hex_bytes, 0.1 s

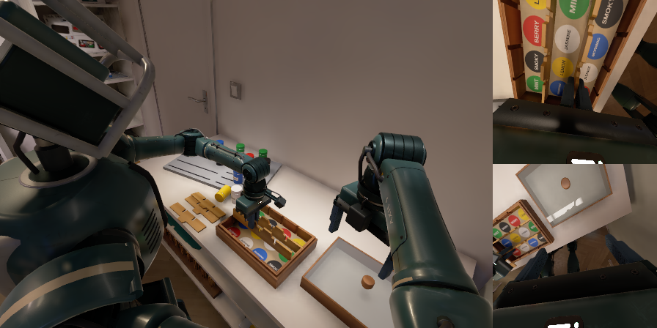R 225 383 312, 0 100 0, 48 0 -88, 110. L 33 575 557, -1 100 1, -72 0 -70, 6. Base. Camera 1500, 1 53 85, 100 -2 0

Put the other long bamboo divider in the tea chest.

800800800800800800000802800829800800800FFF800800800
